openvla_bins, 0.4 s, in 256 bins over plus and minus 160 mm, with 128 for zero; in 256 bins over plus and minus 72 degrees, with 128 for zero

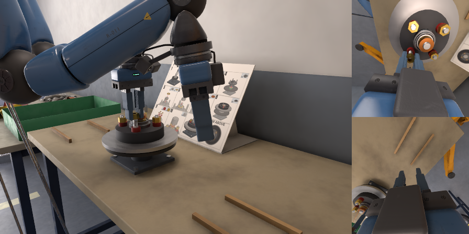R 52 23 494, 18 95 26, -6 27 -96, 31. L -111 -8 737, 3 96 26, 82 -17 55, 20. Base. Camera 341, -2 -96 -26

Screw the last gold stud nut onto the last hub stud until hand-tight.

128 128 128 128 128 128 85 128 134 130 128 128 128 1 128 128 128
